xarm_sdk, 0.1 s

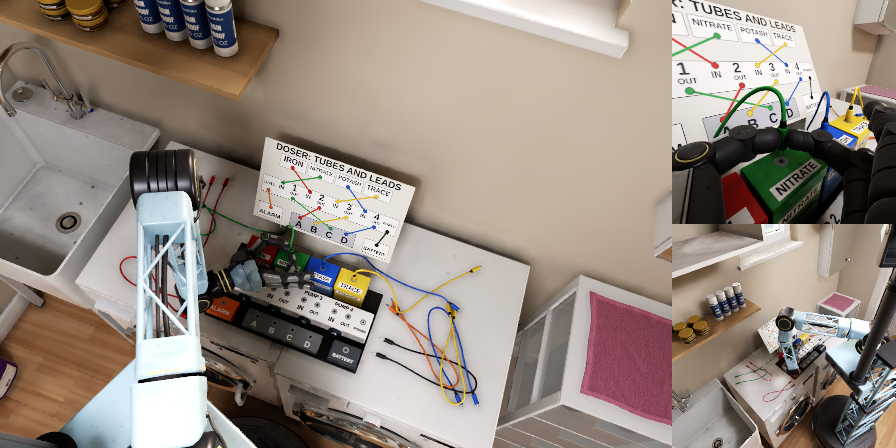R 588 268 143, 92 -39 0, -39 -92 1, 3, tips 0 -16 157, 30 95 176, 0 11 160, -30 101 174. Base. Camera 169 -161 1401, 39 28 -88, 64 -76 5
arm.set_servo_cartesian([587.6, 268.2, 143.4, 90.0, -89.7, 67.3])
arm.set_gripper_position(16)
arm.move_thumb(0.0, -15.6, 156.9)
arm.move_index(30.3, 94.7, 176.3)
arm.move_middle(0.0, 10.7, 159.7)
arm.move_ring(-30.3, 101.2, 174.4)
base.move(0.0, 0.0, 0.0)

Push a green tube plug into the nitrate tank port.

arm.set_servo_cartesian([586.8, 268.9, 138.2, 114.4, -89.7, 43.0])
arm.set_gripper_position(0)
arm.move_thumb(0.0, -2.4, 148.9)
arm.move_index(30.3, 94.4, 176.4)
arm.move_middle(0.0, -11.5, 144.5)
arm.move_ring(-30.3, 107.1, 170.2)
base.move(0.1, 0.0, 0.0)
